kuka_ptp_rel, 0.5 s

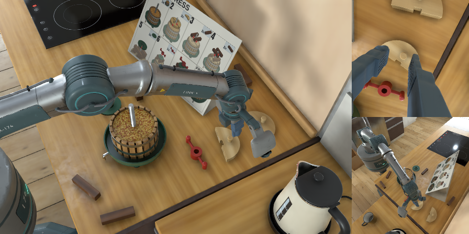R joints -2 69 46 5 53 159, 830 45 96, 19 8 -98, 35 -94 -1, 39. Torso joints 330. Base. Camera 474 -598 1166, 14 56 -81, 97 -24 1

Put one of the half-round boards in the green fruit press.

PTP_REL {A1 -0.13, A2 3.85, A3 -0.98, A4 -0.09, A5 -2.88, A6 0.99}
